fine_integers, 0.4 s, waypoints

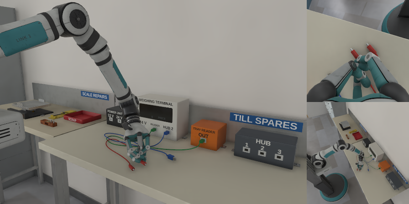R 522 -247 28, -42 -48 -77, 50 58 -64, 19, tips 0 31 94, -6 1 129, 8 5 140, -9 8 143, 17 6 111. Base. Camera -189 -672 438, 87 45 -21, 46 -89 0
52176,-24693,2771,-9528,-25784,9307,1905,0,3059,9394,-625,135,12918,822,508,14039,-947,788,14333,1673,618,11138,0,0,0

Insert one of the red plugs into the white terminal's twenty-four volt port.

52175,-24726,4957,-9530,-25784,9307,418,0,2844,10072,-1817,609,11291,63,178,13572,10,85,13586,1851,608,10952,26,4,6
